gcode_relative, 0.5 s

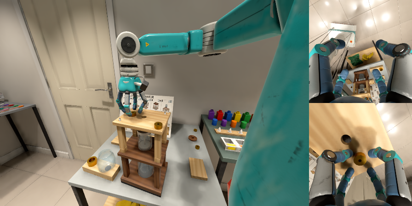R 432 -292 326, 1 1 -100, 83 56 1, 43, tips 0 -28 123, 28 0 123, 0 28 123, -28 0 123. L 307 320 527, 1 0 -100, 63 77 0, 77, tips 0 45 123, 45 0 123, 0 -46 123, -46 0 123. Base. Head -50 20. Camera 136 -71 485, 61 -72 -34, -77 -64 0

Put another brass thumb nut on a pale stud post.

T1 G91 G1 X-1.5 Y0.0 Z-5.9 A0.0 B0.0 C0.0 S42.7
T2 G91 G1 X0.0 Y0.0 Z0.0 A0.0 B0.0 C0.0 S77.7
